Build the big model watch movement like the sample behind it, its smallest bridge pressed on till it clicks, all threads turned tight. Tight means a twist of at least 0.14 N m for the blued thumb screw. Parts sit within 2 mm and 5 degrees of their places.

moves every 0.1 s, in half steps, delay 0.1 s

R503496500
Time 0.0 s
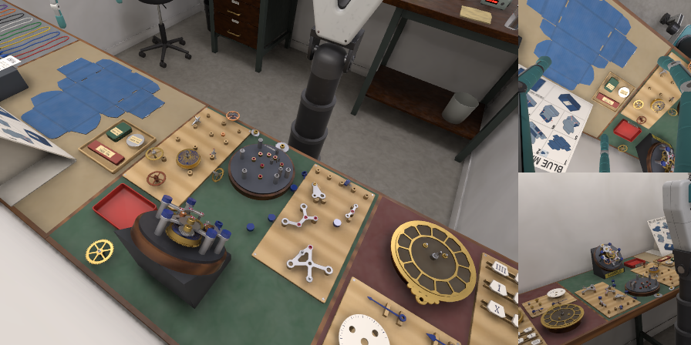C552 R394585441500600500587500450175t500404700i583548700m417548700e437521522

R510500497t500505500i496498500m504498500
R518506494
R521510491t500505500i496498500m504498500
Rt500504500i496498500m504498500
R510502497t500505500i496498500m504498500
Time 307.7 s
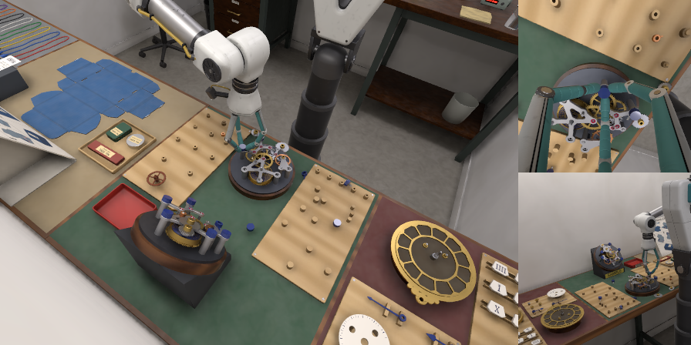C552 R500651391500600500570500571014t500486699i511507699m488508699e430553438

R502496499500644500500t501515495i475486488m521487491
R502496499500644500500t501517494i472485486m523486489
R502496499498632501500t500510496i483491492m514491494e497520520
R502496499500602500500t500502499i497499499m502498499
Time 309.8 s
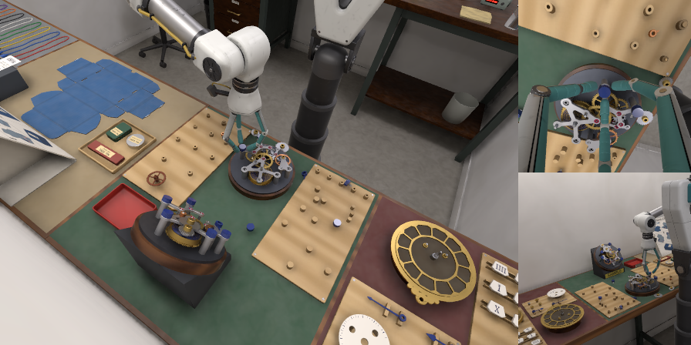C552 R500650391500600500562500578026t500480699i517510699m483510699e430553438

R503496500498356501500
R504498502500356500500e500474493
R503498500500356500500
R503498500500356500500
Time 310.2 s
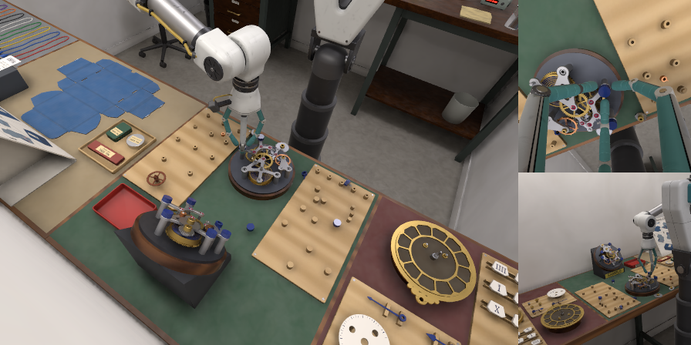C552 R500650391500600500490500599026t500480699i517510699m483510699e430549436

R503498500500356500500e500470493
R503498500500354500500
R503498500500354500500
R503498500500356500500e501474494
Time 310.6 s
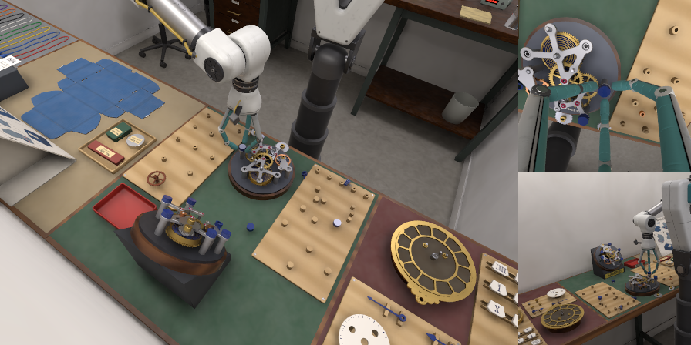C552 R500650391500600500423500563026t500480699i517510699m483510699e430544434

R501498502500356500500
R503498500500356500500e503470490
R504498502500356500500
R503498500500356500500
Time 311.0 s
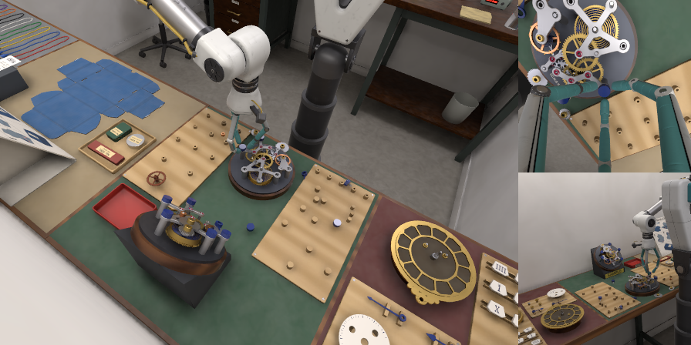C552 R500650391500600500400500491026t500480699i517510699m483510699e431540432

R503498500500356500500e504474492
R503498500500356500500
R503498500500354500500
R503498500500354500500
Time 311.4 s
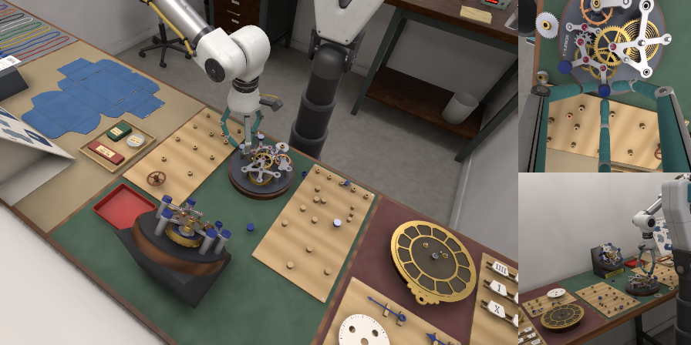C552 R500650391500600500435500424026t500480699i517510699m483510699e432536430

R504500502500354500500e504472492
R502500503500356500500
R503500500500356500500
R503500500500356500500
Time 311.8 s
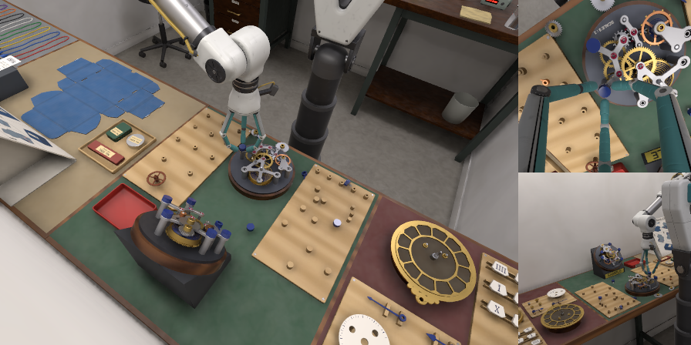C552 R500651391500600500508500400026t500480699i517510699m483510699e433532427

R503500500500368500500t500504500i497498500m504498500
R504500502500398500500i496498500m504497500e509472488
R503500500500434500500t500504500m504497500e517462479
Rt500504500i496498500m504497500
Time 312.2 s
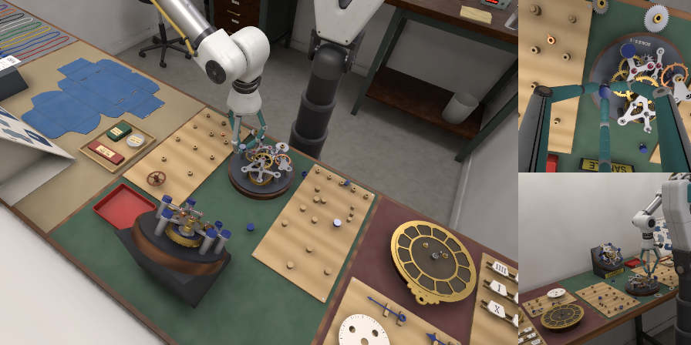C552 R500651391500600500568500426019t500484699i514508699m486508699e435529426

Rt500504500i496498500m501500500
Rt500501499i498499499m503499499
R501498502500498500500t500508496i489493495m512494495
Rt500515494i481488491m521488491
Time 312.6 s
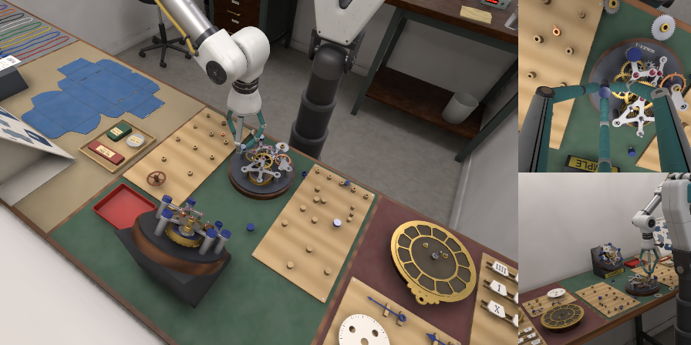C552 R500651391500600500574500433017t500485699i513508700m487507700e437525423

Rt500518493i476485489m524486489
R504498502
Rt500517494
R504498502500502500500
R504498502500536500500
R504496502500578500500e487524520
R504496502500614500500e477544533
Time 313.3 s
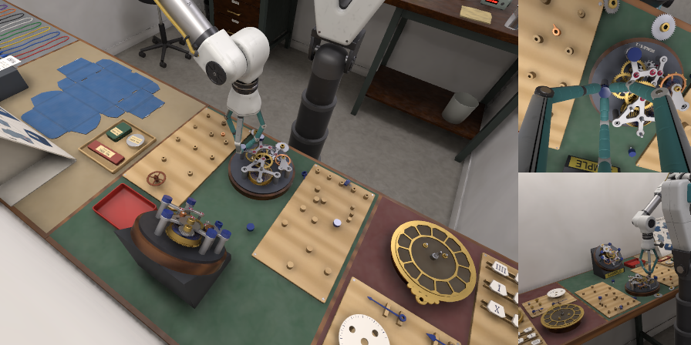C552 R500651391500600500572500431014t500487698i512507699m489506699e436525423

R504498502501632502500
R503498500501640502500
R503498500501644502500
R503498500500644500500
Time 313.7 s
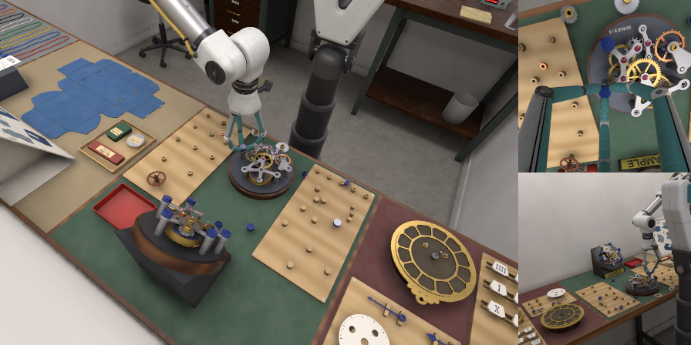C552 R500651391500600500517500401014t500487698i512507699m489506699e434532426

R503496500498644501500
R503496500498644501500e489524521
R503498500500646500500
R503498500500646500500
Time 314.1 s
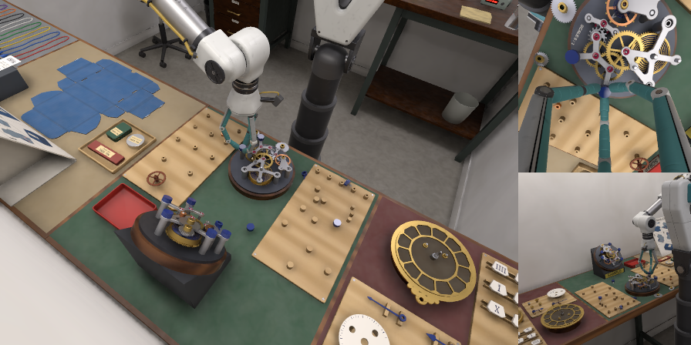C552 R500651391500600500443500418014t500487698i512507699m489506699e432536429

R503498500500646500500e489520521
R503498500500644500500
R503496500500644500500
R503498500500644500500
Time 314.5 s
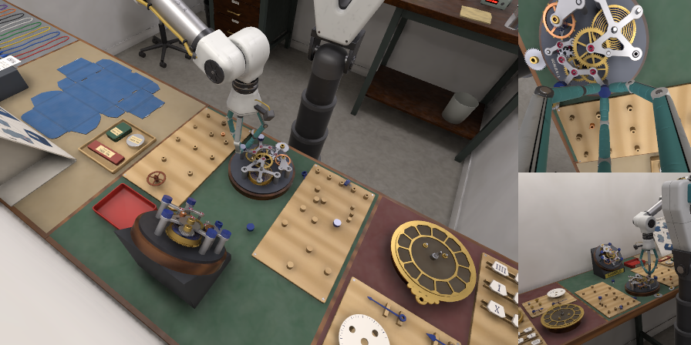C552 R500651391500600500402500482014t500487698i512507699m489506699e431540432

R503498500500646500500e493526520
R503498500500646500500
R503496500501646502500
R503498500501644502500
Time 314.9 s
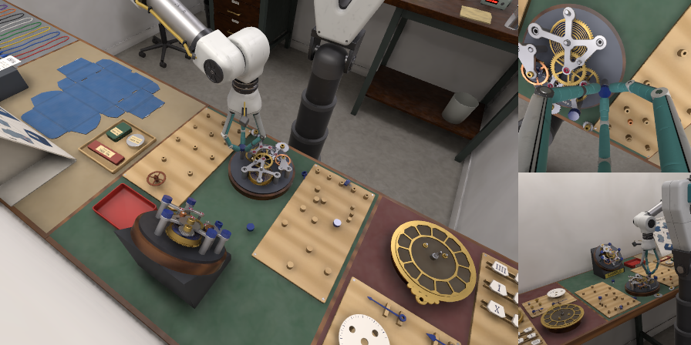C552 R500651391501600500417501556014t500487698i512507699m489506699e430544434

R503498500500644500500e495524519
R503498500500644500500
R501496502500644500500
R501496502500644500500
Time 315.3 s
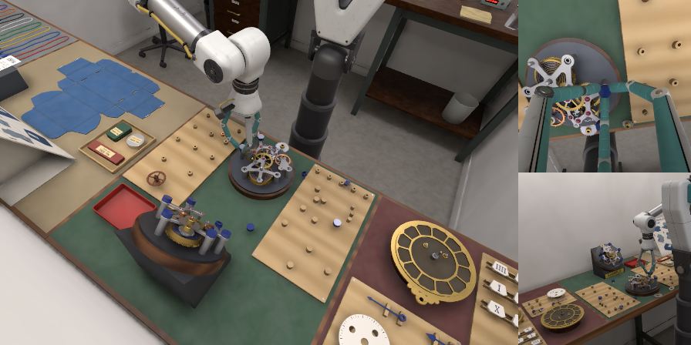C552 R500651391500600500480500598014t500487698i512507699m489506699e430549436

R501498502500646500500e497524520
R501498502501646502500
R503496500501646502500
R501498502501644502500
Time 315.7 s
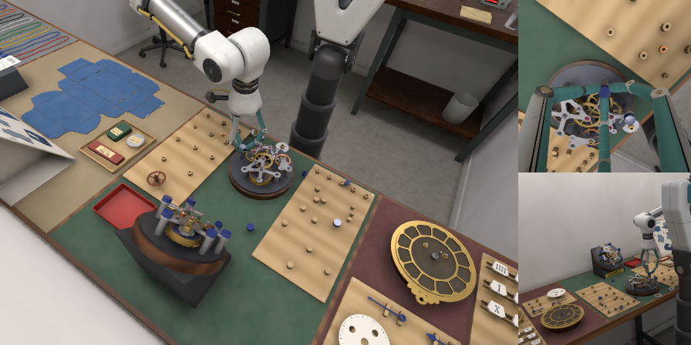C552 R500651391500600500555500584014t500487698i511507699m488506699e430553438

R501496502500644500500i478485489e499526521
R501498502500644500500
R501498502500642500500t500514495i481487491m520489491
R501498502500618500500t500506498i492494497m508495497e499518516
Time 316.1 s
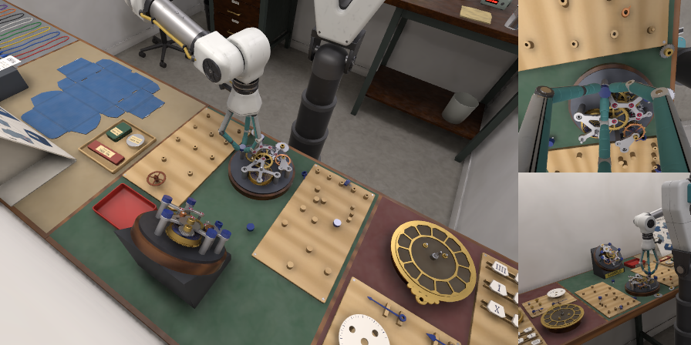C552 R500651391500600500598500521014t500487698i512507699m489506699e430557440

R501496502500584500500t500499500i500501500m499500500
R504496502500548500500i501501500m499500500
R504498502500524500500t500498500i501501500m499500500
Rt500498500i501501500m499500500
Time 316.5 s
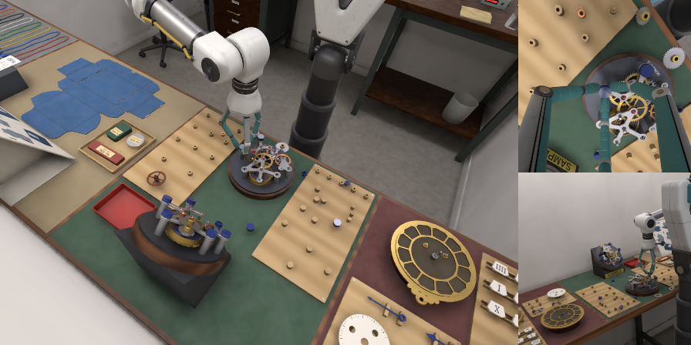C552 R500651391500600500595500468018t500485698i513508699m487508699e430560442

R503498500m499500500
hold
Rt500501500
R503498500500496500500
R503498500498464501500
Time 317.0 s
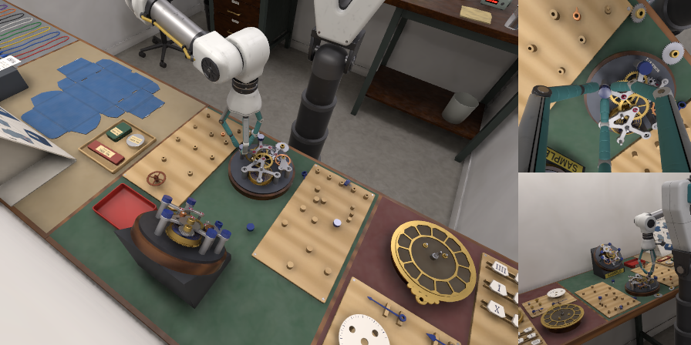C552 R500651391500600500593500464021t500484698i514509699m486508699e430560442

R503496500498424501500i501500500m499500500
R503496500498388501500t500499501m498501500e498476494
R503496500501368502500t500498501i502500500
R503496500501360502500t500497501
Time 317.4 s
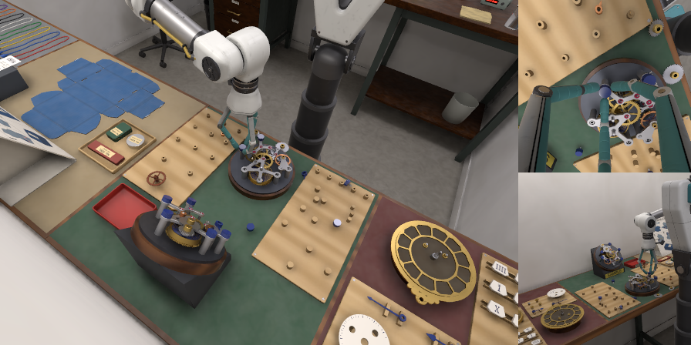C552 R500651391500600500600500503022t500484699i515509699m484509700e430559441

R503496500501356502500e497470490
R504494502500356500500
R504496502500356500500t500499500
R504496502500356500500e498468491
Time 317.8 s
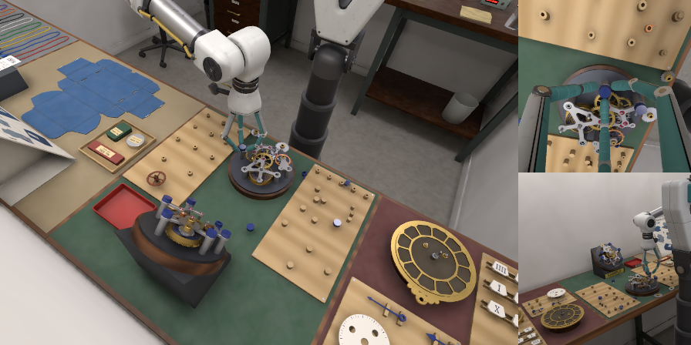C552 R500651391500600500570500572025t500481699i516509699m484509700e430554439

R503496500500354500500
R503498500500354500500
R503498500500356500500e498470494
R503498500500356500500
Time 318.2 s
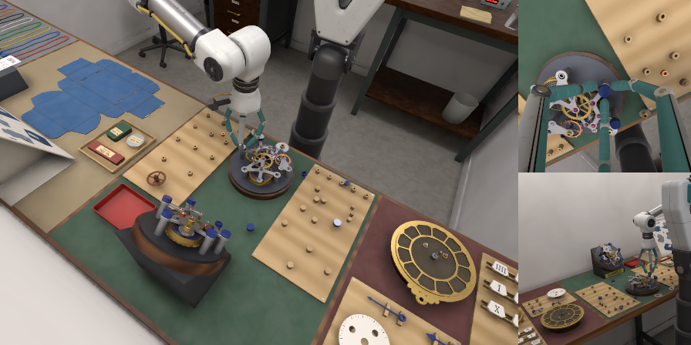C552 R500650391500600500499500600025t500481699i516509699m484509700e430550437

R503498500500356500500
R503498500500356500500
R503498500500356500500e500470493
R503498500500356500500
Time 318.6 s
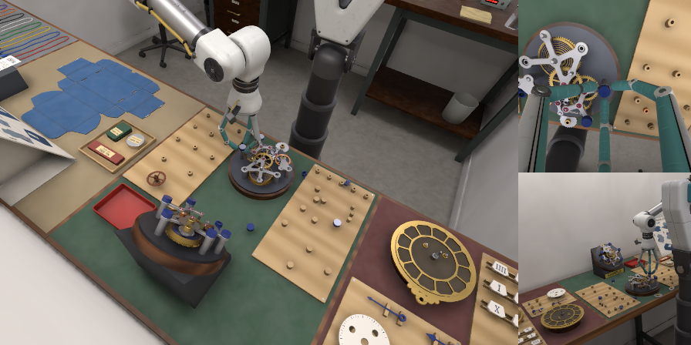C552 R500650391500600500430500571025t500481699i516509699m484509700e430546435

R503498500500354500500
R503498500500354500500
R501498502500354500500e501472494
R502498503500356500500
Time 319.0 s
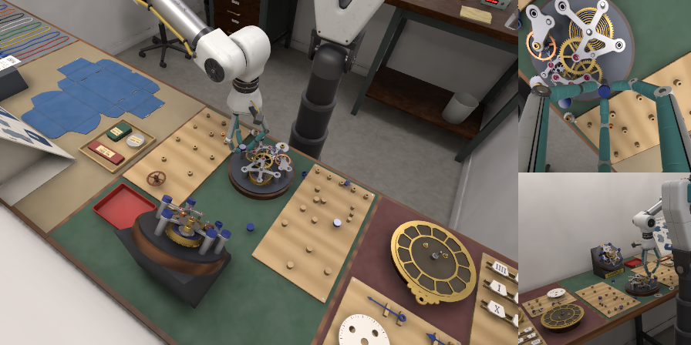C552 R500650391500600500400500501025t500481699i516509699m484509700e431542432

R503496500500356500500
R504498502500356500500
R503498500500356500500e504474489
R503500500500356500500
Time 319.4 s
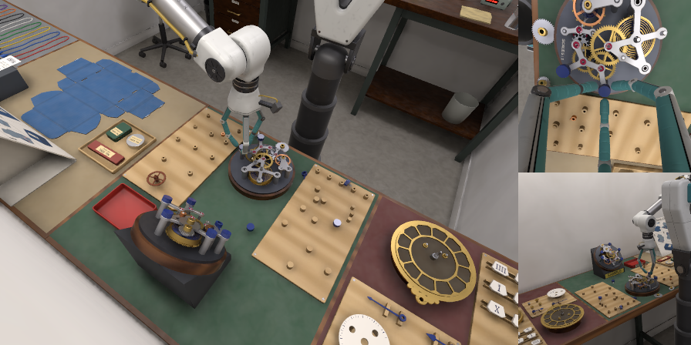C552 R500650391500600500428500430025t500481699i516509699m484509700e432538430

R503498500500356500500
R503500500500354500500
R503500500500354500500e507474490
R503500500500356500500
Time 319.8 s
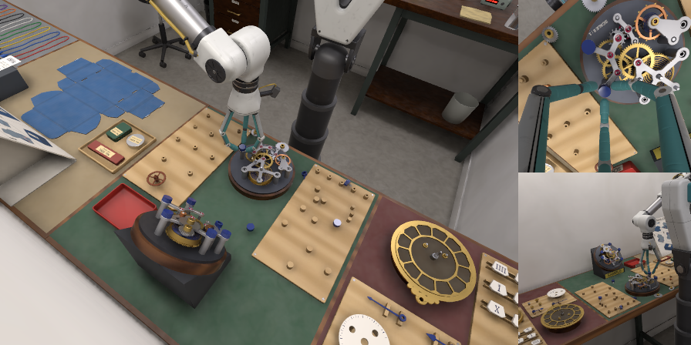C552 R500651391500600500498500400025t500481699i516509699m484509700e433534428

R503500500500358500500t500501500i499500500m502499500
R503500500500382500500t500505500i496498500m504498500
R502500503500416500500m504498500e513470485
R503500500500452500500t500505500i496498500m504498500
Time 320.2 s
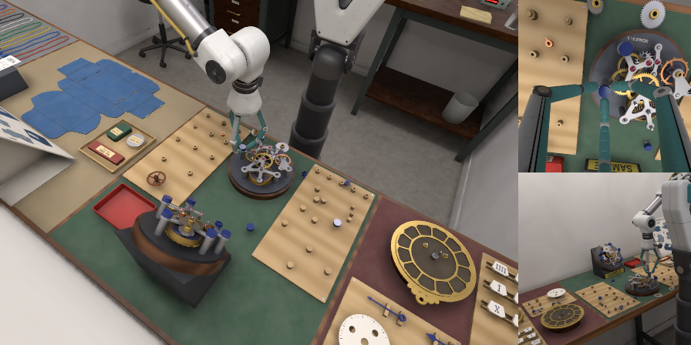C552 R500651391500600500564500423020t500484699i514508699m486508700e434530426

Rt500505500i500500501m501500500
Rt500505498i493496497m507496497
Rt500512495i485491493m516491493
Rt500518492i476486489m524486489
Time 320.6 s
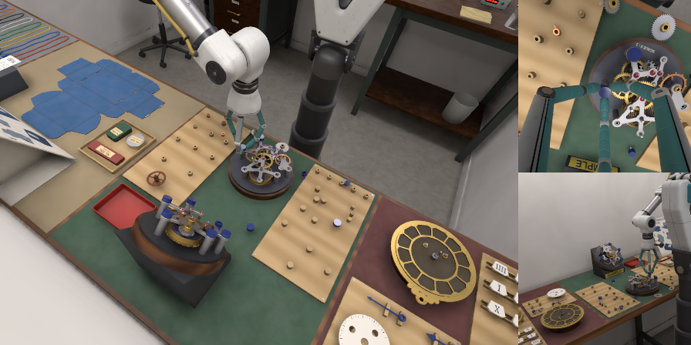C552 R500651391500600500574500433016t500486699i513508699m487507699e436527424

Rt500519492i477486489m524487489
hold
Rt500518494
R503496500498516501500m523486490e500496503
R503496500498554501500t500517494
R503496500501596502500
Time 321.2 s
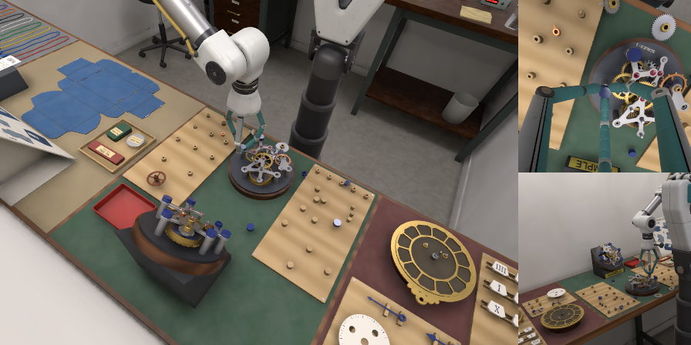C552 R500651391500600500574500432014t500487698i512507699m489507699e436527424

R504496502500624500500e480542530
R504496502500638500500
R504496502500642500500i475489490m522486490
R503496500500644500500
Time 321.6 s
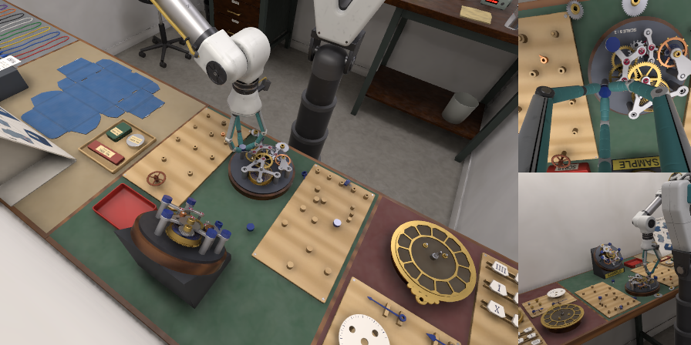C552 R500651391500600500526500403014t500487698i513506699m489507699e434531426

R503496500500644500500
R503496500500644500500
R503496500500646500500
R503496500500646500500e491526522
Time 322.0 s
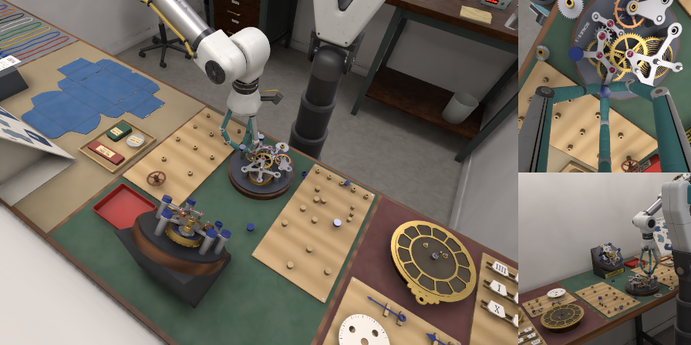C552 R500651391500600500451500413014t500487698i513506699m489507699e432536429

R503496500500646500500
R503496500500644500500
R503496500500644500500e491524522
R503496500500644500500
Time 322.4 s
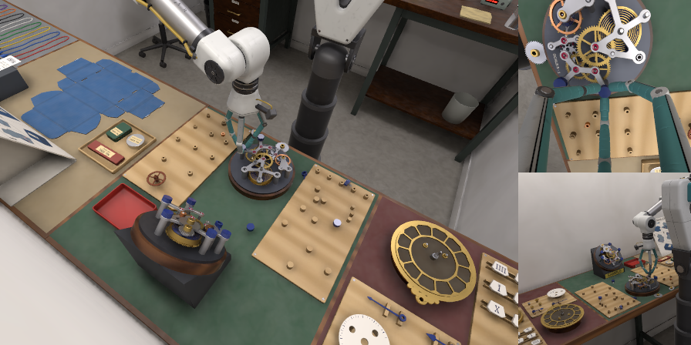C552 R500651391500600500404501473014t500487698i512506699m489507699e431541432

R503496500500644500500
R503496500500644500500e493522520
R502496499500646500500i475490490m522485490
R503496500501646502500
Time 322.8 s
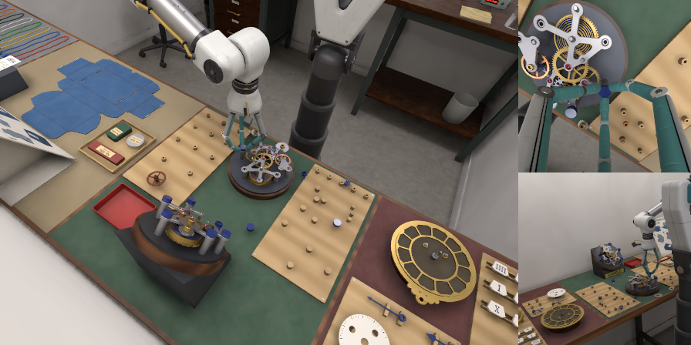C552 R500651391501600500412501548014t500487698i512506699m489507699e430545434

R501496502501646502500
R501496502500644500500e494524522
R501496502500644500500
R501496502500644500500i477488490m524487489
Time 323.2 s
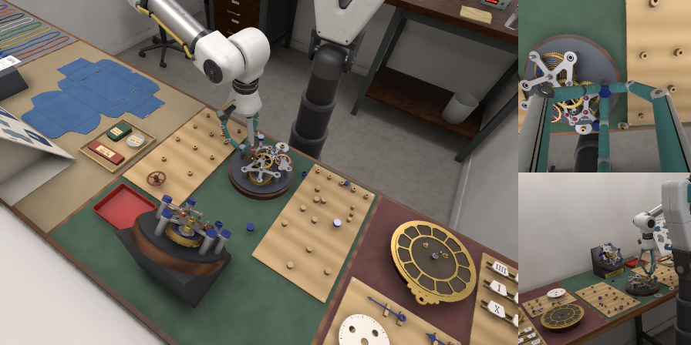C552 R500651391500600500471500596014t500487698i511507699m488506699e430549436

R503496500500644500500e498522517
R503496500501644502500
R503496500501644502500
R503496500500646500500
